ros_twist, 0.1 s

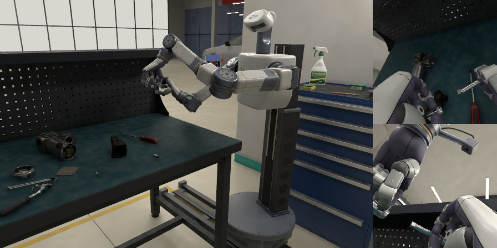R 608 -105 1056, 96 -28 -7, 0 -26 97, 0, tips 18 37 106, 19 53 108, 7 45 63, -10 43 56, -22 42 51. L 631 -12 1061, 1 13 -99, -94 35 3, 1, tips 18 -35 106, 19 -56 108, 6 -45 63, -10 -43 56, -22 -42 50. Base. Camera 912 1242 1283, -32 -90 -30, -94 34 0

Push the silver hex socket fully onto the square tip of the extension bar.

right_twist: {linear: {x: 0.000, y: 0.000, z: 0.000}, angular: {x: 0.00, y: 0.00, z: 0.00}}
right_gripper: {position: 0.000}
right_thumb: {thumb_x: 0.000, thumb_y: 0.000, thumb_z: 0.000}
right_index: {index_x: 0.000, index_y: 0.000, index_z: 0.000}
right_middle: {middle_x: 0.000, middle_y: 0.000, middle_z: 0.000}
right_ring: {ring_x: 0.000, ring_y: 0.000, ring_z: 0.000}
right_little: {little_x: 0.000, little_y: 0.000, little_z: 0.000}
left_twist: {linear: {x: -0.007, y: -0.052, z: 0.005}, angular: {x: -0.40, y: 0.44, z: -0.03}}
left_gripper: {position: 0.000}
left_thumb: {thumb_x: 0.000, thumb_y: 0.000, thumb_z: 0.000}
left_index: {index_x: 0.000, index_y: 0.000, index_z: 0.000}
left_middle: {middle_x: 0.000, middle_y: 0.000, middle_z: 0.000}
left_ring: {ring_x: 0.000, ring_y: 0.000, ring_z: 0.000}
left_little: {little_x: 0.000, little_y: 0.000, little_z: 0.000}
cmd_vel: {linear: {x: 0.000, y: 0.000}, angular: {z: 0.00}}
